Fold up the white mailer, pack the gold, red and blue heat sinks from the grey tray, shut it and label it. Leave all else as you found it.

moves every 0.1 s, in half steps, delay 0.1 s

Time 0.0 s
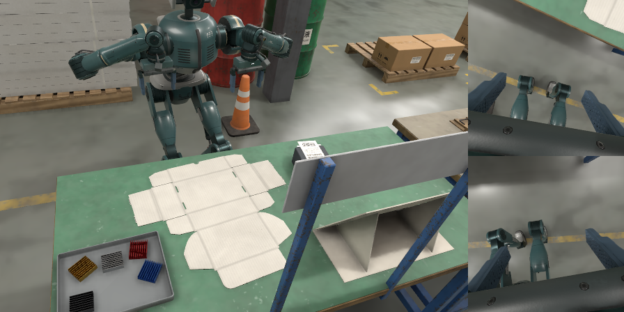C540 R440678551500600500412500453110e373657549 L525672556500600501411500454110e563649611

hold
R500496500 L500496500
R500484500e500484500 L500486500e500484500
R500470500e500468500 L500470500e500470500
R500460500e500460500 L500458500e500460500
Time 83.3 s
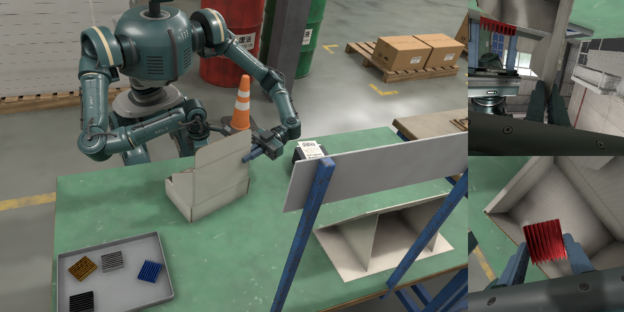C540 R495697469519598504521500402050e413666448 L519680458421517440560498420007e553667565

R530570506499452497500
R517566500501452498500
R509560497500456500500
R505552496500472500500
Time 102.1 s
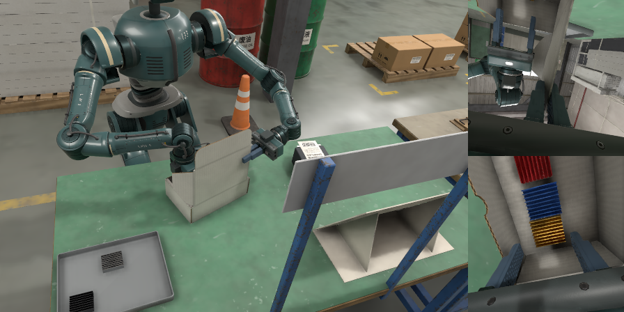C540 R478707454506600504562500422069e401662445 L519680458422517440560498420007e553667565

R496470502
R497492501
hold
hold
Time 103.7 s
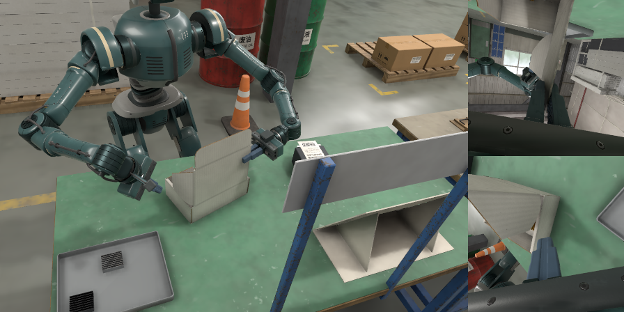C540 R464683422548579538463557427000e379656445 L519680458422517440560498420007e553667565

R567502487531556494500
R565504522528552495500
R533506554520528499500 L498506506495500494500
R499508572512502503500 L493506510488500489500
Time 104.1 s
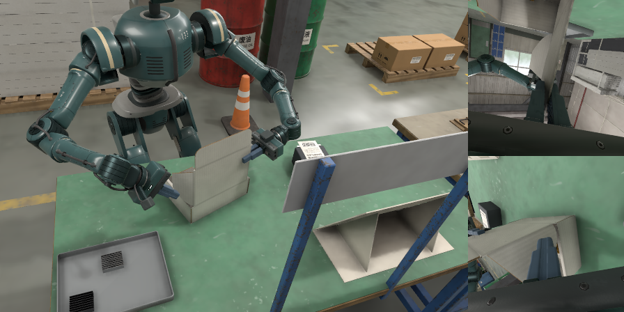C540 R475684423562571534445570455000e381659446 L519680458422517440560497420007e553667565

R498512578505494503500 L490508515482500483500
R511516573 L486510520477500480500
R514520561 L484512523473498476500
R510524546e491506506 L484516523469498474500
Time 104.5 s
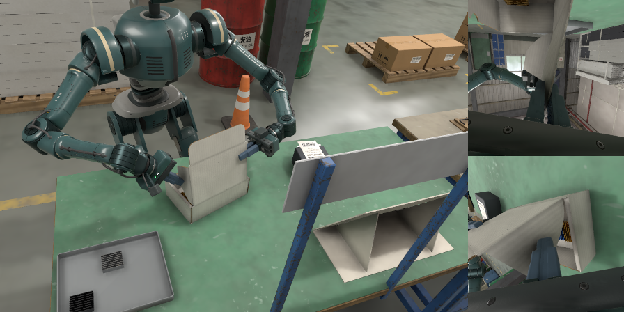C540 R476687439560571537444570456000e376662449 L516680462424517438558478422007e554669570

R504528534 L484520523469500474500
R500530524 L484522523469500474500
R496530517 L485524521469498474500
R489522505 L489524517473498476500
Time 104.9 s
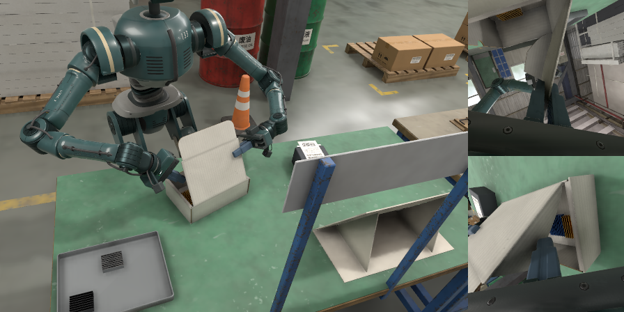C540 R476692446560571538444571456000e373663450 L512683467427515434552450431007e552674578

R468484476 L493516510484500484500
R452440450
R463404455 L502506501
R487388477
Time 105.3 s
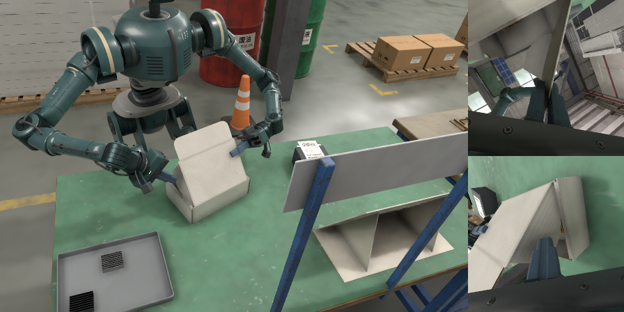C540 R469685440560571538444571456000e369660451 L510685469428515432548439437007e551676581

R516388508
R542402538
R560430565
R569460583501500498500e555496484
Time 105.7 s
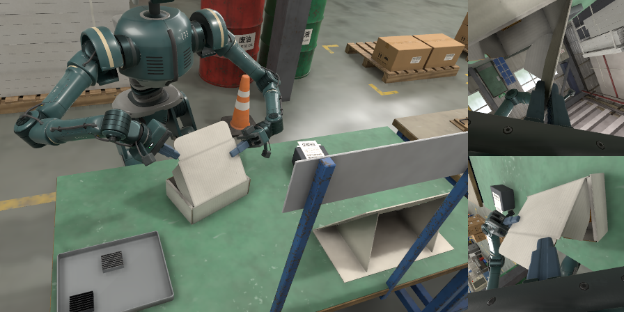C540 R474662444560571537444570456000e374654446 L510685469428515432547439437007e551677581

R565490593e546504490
R553512592499502497500
R532528587496506495500 L502506501498500499500
R514540579493508493500 L501508503498500496500
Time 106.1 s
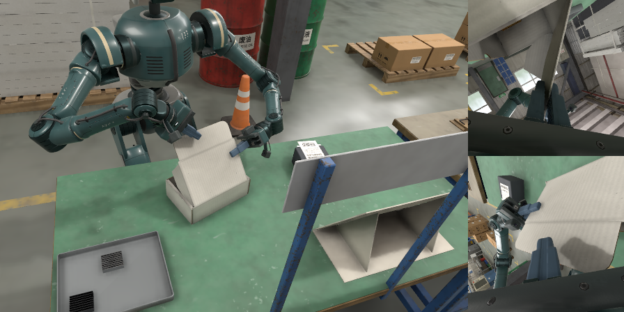C540 R487663467562571535444570456000e385656444 L510685469428515432547438437007e551677581

R505556567493510493500 L501508503495500494500
R507574558495510494500 L499506502493498495500
R515582542493510495500 L497504501493496495500
R520582528492510494500 L496506502490496493500
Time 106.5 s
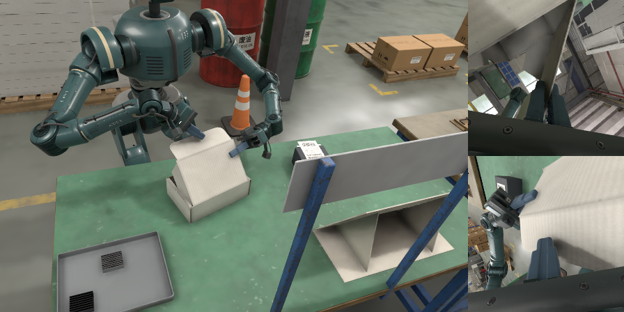C540 R489676478567569525444570456000e383663447 L510687471428515432543433440007e550678583

R524578511491512492500 L495508504487496491500
R526578498490512493500 L489510505483496489500
R523568487490510493500 L487516508479498485500
R517560485493508495500 L485522511474498482500
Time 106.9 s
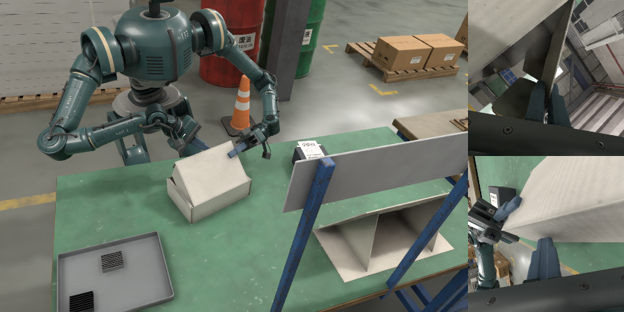C540 R494690479573567516445571456000e383670451 L509689472430514430537423448007e548680585

R505550493497506498500 L484530513467500477500e474528521
R491534503496502502500 L485532514466502475500e472530517
R467490506491498513500 L489522512478502483500
R450448499486496524500
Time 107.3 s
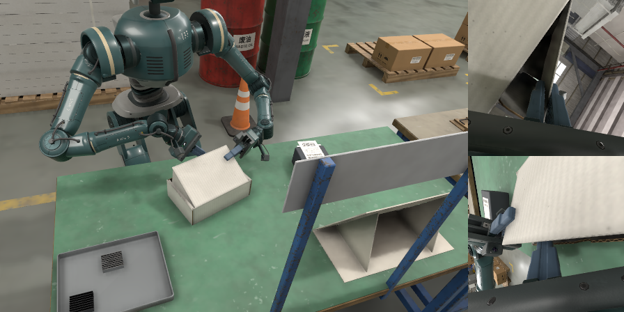C540 R493698480573567512444570456000e381675455 L507695474433509426523408468007e543686589

R461430471484496530500
R484442445485496533500
R506488427485494536500
R517530422488494535500
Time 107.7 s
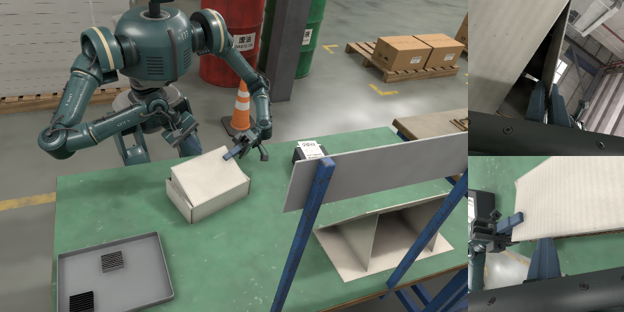C540 R487685472556582505432550446000e386665447 L506696475433509427522408469007e542687590

R512532447491496523500
L502502501
hold
hold
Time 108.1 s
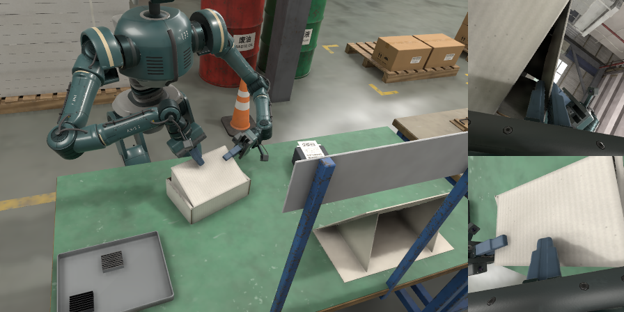C540 R488690464544590502427537442000e394662445 L506696475433509427522407469007e542687590

L502502501500502500510
hold
L500500500497500501500
hold
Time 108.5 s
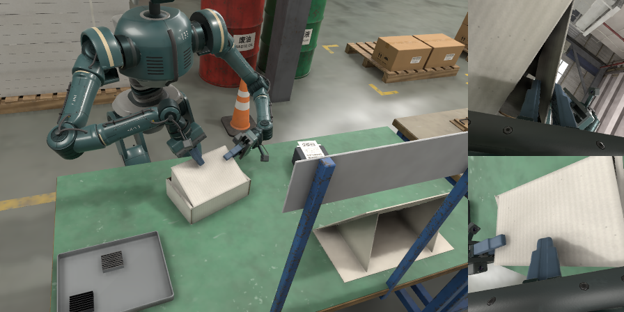C540 R489690464544590502427537443000e394662445 L506696475432509427521407469017e542687590

L503498502
L521494522
R499504502501500503500 L543488546
R495522507499496516500 L555480554
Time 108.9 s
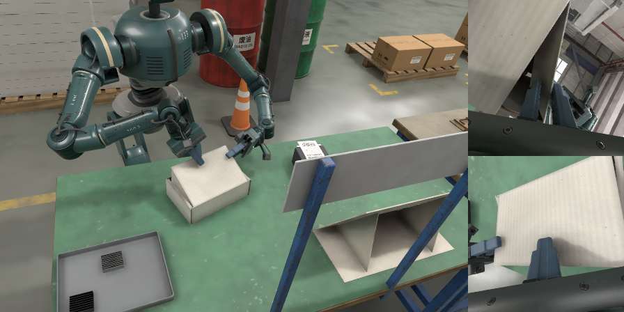C540 R488690463544590502427537443000e394662445 L510695478432508427522407469017e542687592

R491540513498494528500e540494498 L555478547
R490548515500496522500 L535486526
R491546513
R490544510
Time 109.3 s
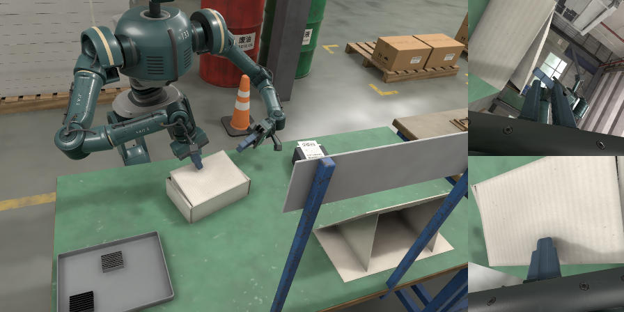C540 R487698466531595502424526440000e399662445 L519692487432508427522407470017e545682600

R494532505 L498500499
R498496503
R499466502
R501468498
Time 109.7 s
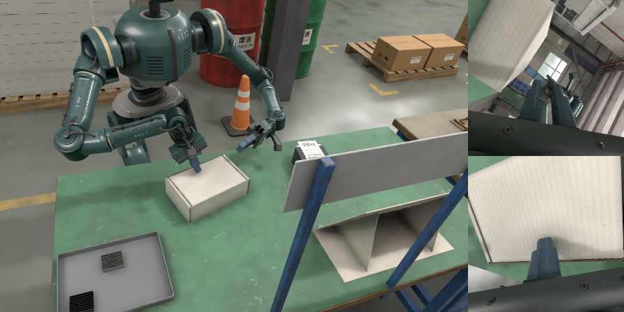C540 R486701467531595502424526440000e398664446 L519692486432508427522407470017e545682600

hold
L500500500
hold
R501494498501500503500 L508500506501500498513
R501466484505500511500 L544504528499494494500
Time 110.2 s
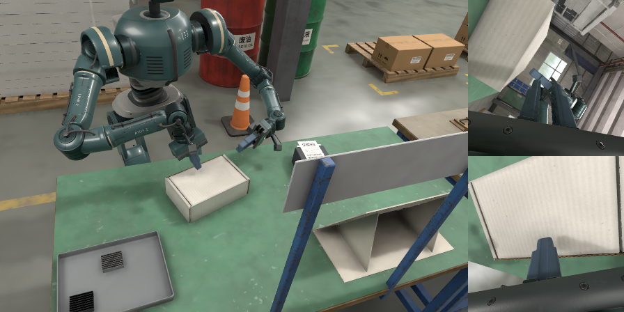C540 R486698467531595502424526440000e398663445 L519691486432508427522407470017e545682600

R504438466509500518500 L585506553495490489500
R505440443510500521500 L601506564495488487500e511466556
R504460430510500521500 L603506565496488488500
R501480452505500513500 L601506564496488488500
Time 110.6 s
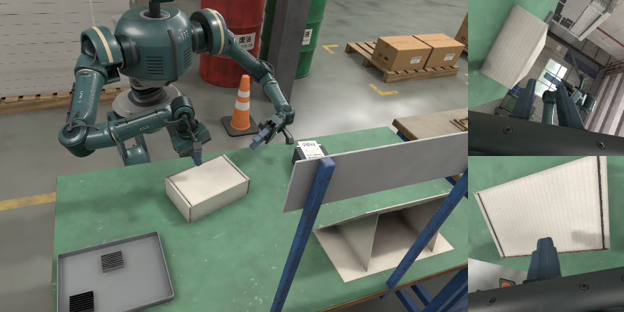C540 R486688459520598507422520441000e405656443 L534693496438511422517405473030e546677610

R501494484502498504500 L601508564495488487500
L603508563496490485500
L604508561496490485500e498492513
L601510562496488488500e497500505
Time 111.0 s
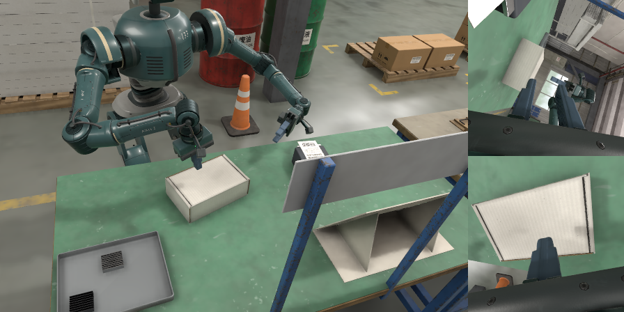C540 R487685453514598511421518441000e407654442 L560694512447515416508403478030e547672618

L601514562496488488500e501498498
L602516560495488487500e511496488
L604518554495488487500
L600528544496488488500
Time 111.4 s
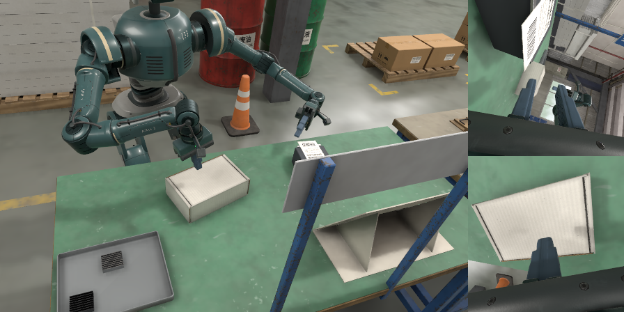C540 R487685453514598511421518441000e407654442 L580697524456516412501402481030e547671617

L590534532496488488500
L552524516
L516510501
L501504498
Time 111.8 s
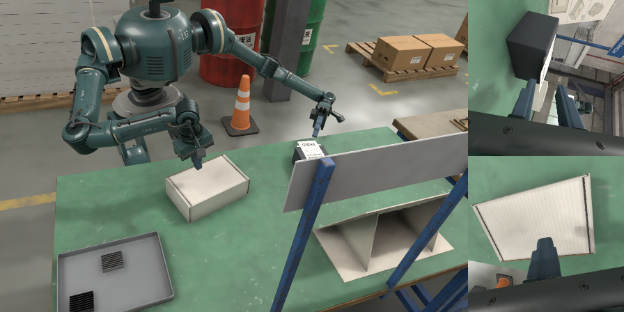C540 R487685453514598511421518441000e407654442 L599702531464517408494401484030e551672607

hold
L499502494
L488512475
L479520457
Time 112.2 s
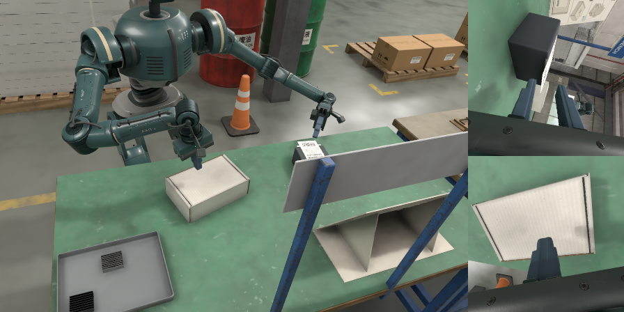C540 R487685453514598511421518441000e407654442 L599703531464517408494401484030e551672606

L480516458
L488508472500498500494
L495504487
hold
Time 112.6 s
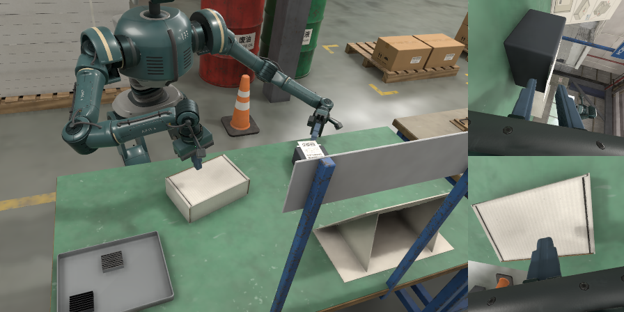C540 R487685453514598511421518441000e407654442 L595706523464517408494401484026e550675604

L500500500
L500500500500500500476
L500500500
hold
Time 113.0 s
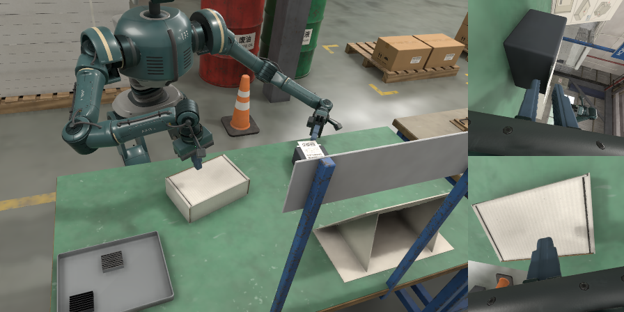C540 R487685453514598511421518441000e407654442 L595706522464517408494401484015e549676604

hold
L499500502
L498490503
L491478506
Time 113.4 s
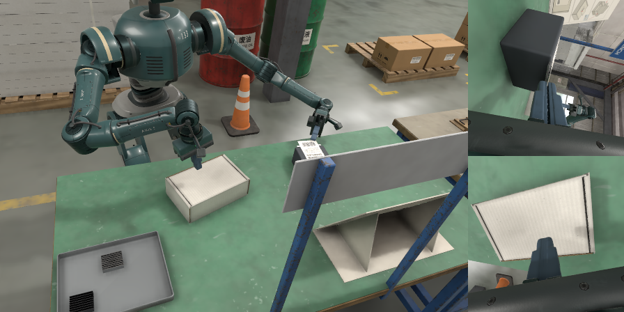C540 R487685453514598511421518441000e407654442 L594705522464516408494401485000e549675604

L467460499501496498500e489484563
L441450487501492498500
L422458473502492501500e468494572
L411468461500490500500e462506556
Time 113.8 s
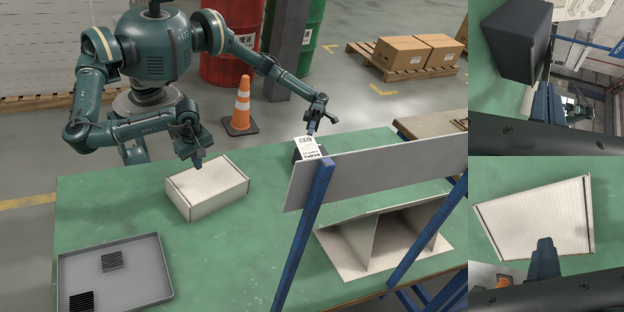C540 R487685453514598511421518441000e407654442 L585696520468518407494402483000e545673620

L407474456498488499500e467504545
L405478455498490499500e476498535
L403484454500490500500e486496524
L403488451499490502500e495494514
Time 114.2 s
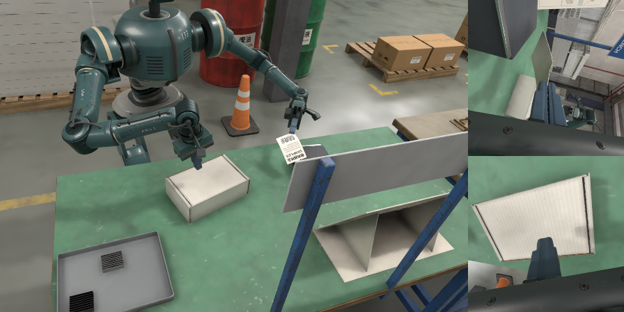C540 R487685453514598511421518441000e407654442 L567692512475518405495402483000e540673627

L404490449500490500500
L404490449500488500500e527474489
L420492458498490499500e535468480
L444496469498494499500e539466475
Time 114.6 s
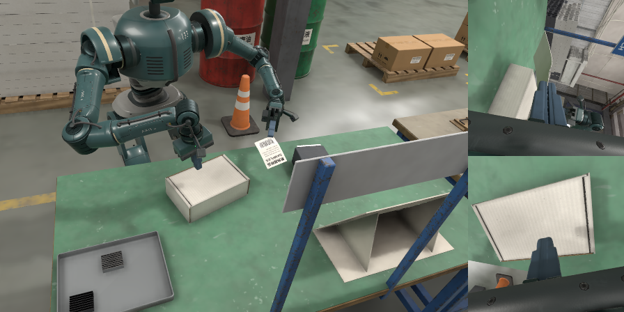C540 R487685453514598511421518441000e407654442 L545689501483518403497402482000e542669628

L456496475500496500500
L458496476500496500500
L452496475498494499500e535476456
L434498465500492500500e526502440
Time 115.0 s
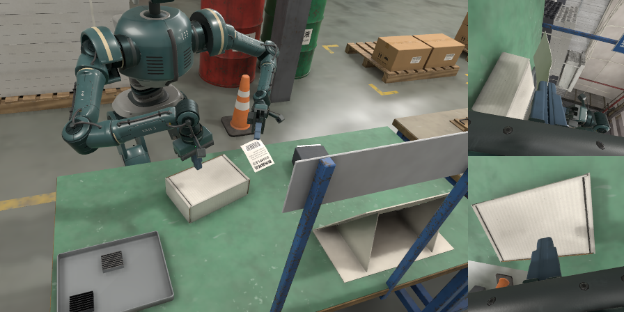C540 R487685453514598510421518441000e407654442 L532688494489517402498401483000e553660618

R504500498 L415502454502492501500e521524420
R522500489 L406502450501490498500
R539502478 L403504451501490498500
R546502476 L404504449500490500500
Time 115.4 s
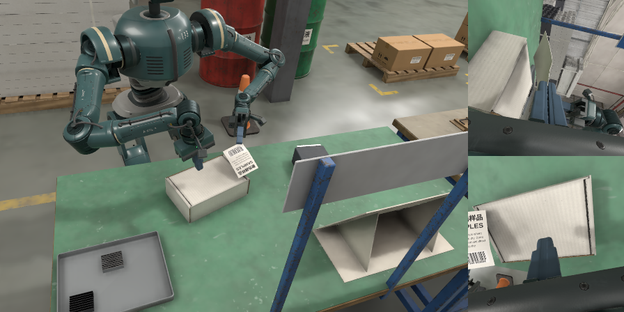C540 R490685451514598511421518441000e412653443 L513688485496517402499401483000e555669598

R542500478 L404506449500488500500
R523498487 L406514450502488501500
L417518455500490500500
L452512475500494500500
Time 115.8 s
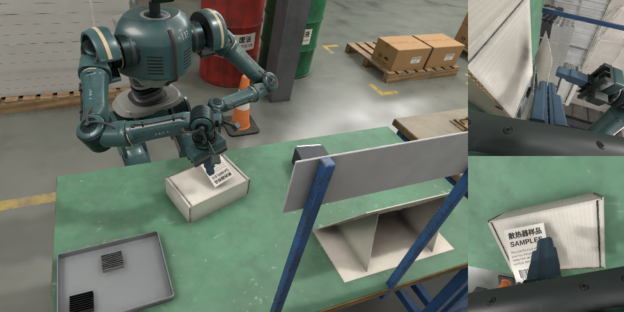C540 R497685448514598511421518441000e417652444 L495689475503517402501402483000e547682581

L487504494
hold
hold
hold
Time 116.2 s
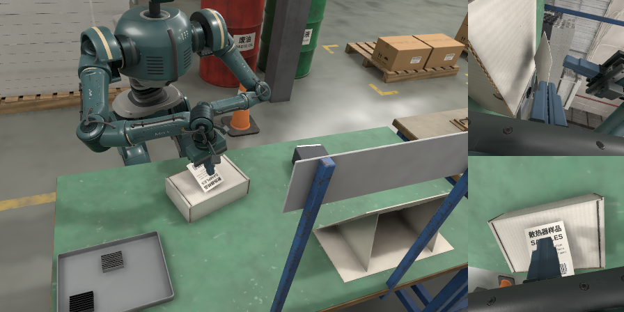C540 R497685448514598511421518441000e417652444 L488691472506518402501402483000e541686576

R499506502 L498504499
R497532505 L498526496
R495560507 L495550494500498500500
R497572505 L495550497
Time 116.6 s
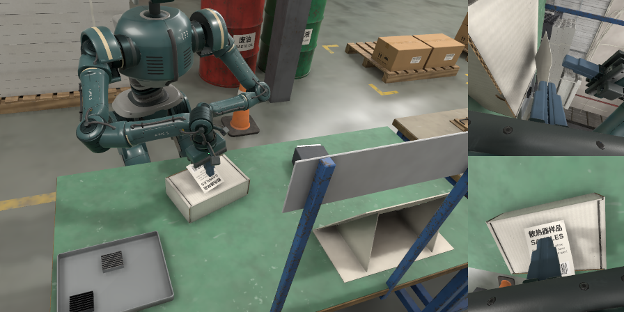C540 R497688448514598511421518441000e416654444 L488694471506518402501402482000e540687576

R499568502e491522506 L498538499e492508504
R500550500 L502520501
R498532499 L500504500500500500514
L500496500
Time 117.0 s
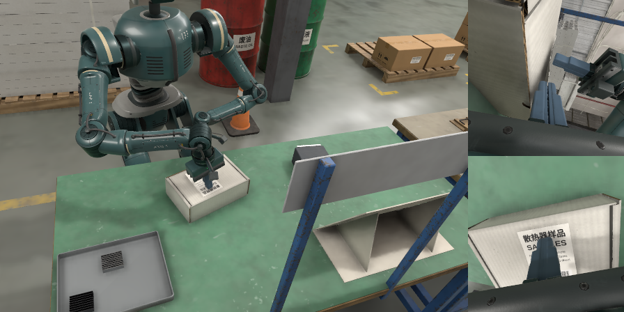C540 R496702449514598511421518442000e414659445 L488702471507517402501402483000e538690577

R498506499 L500492500
R498506499499500502500 L499496502
L498498506
L497498529
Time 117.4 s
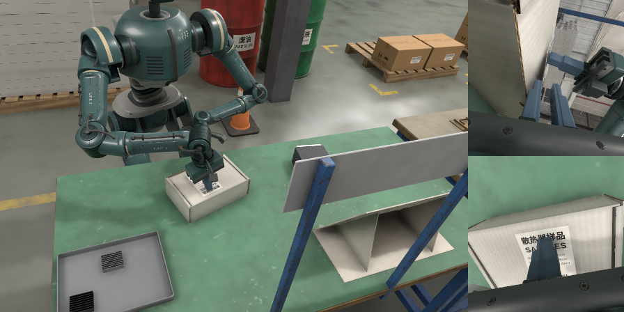C540 R496703449515598510421518441000e414660446 L488701471507517402501402483014e538689577

R497504501 L496498555
R495494504 L496490570
R489484512 L499478572500500500540
R479486531 L524466565500500500540
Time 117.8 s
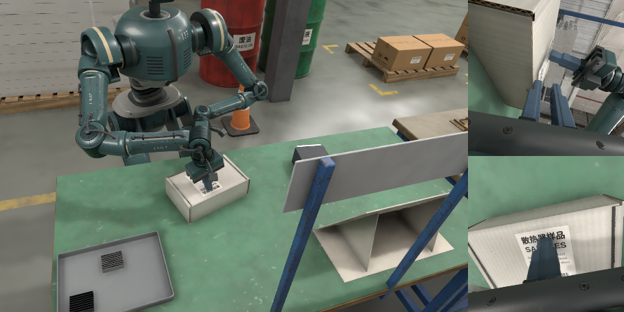C540 R496703449514598510421517441000e414659445 L487700481507518402501402483014e540689585

R467496545 L549458553500500500540
R474512535 L555458540498500499534
R489520517 L545466530
R493504510 L525482517
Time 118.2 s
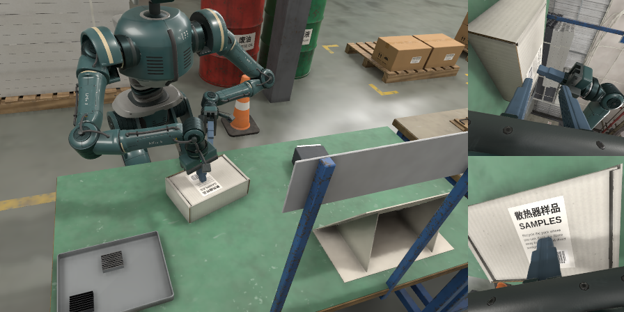C540 R490702456514599510421517441000e409661445 L495691494507517402501402483044e547680598

R489484512 L508494506
R479486527
R472498541
R477516533
